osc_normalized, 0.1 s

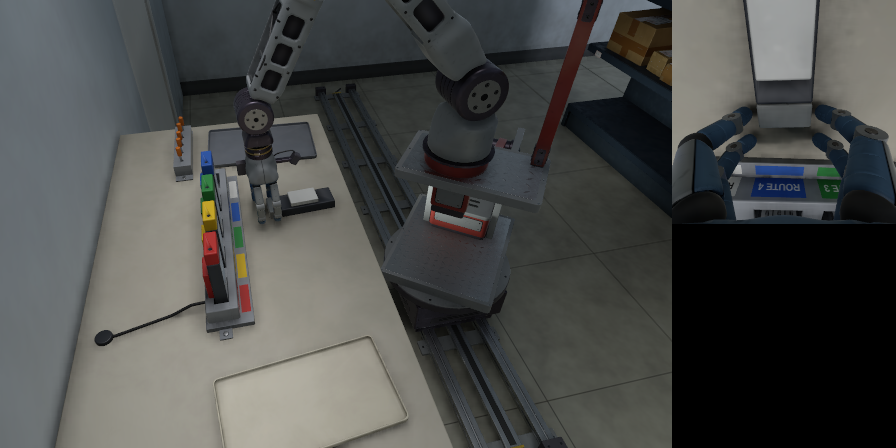R 601 -375 20, -1 1 -100, 75 66 0, 70, tips 18 -43 146, 18 43 147, -18 42 146, -18 -42 147. Base. Camera 1335 142 744, -68 -31 -66, -42 91 0

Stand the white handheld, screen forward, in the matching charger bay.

[0.000, 0.000, 0.000, 0.000, 0.000, 0.000, -0.11, 0.000, 0.000, 0.000, 0.000, 0.000, 0.000, 0.000, 0.000, 0.000, 0.000, 0.000, 0.000, 0.000, 0.000, 0.000]
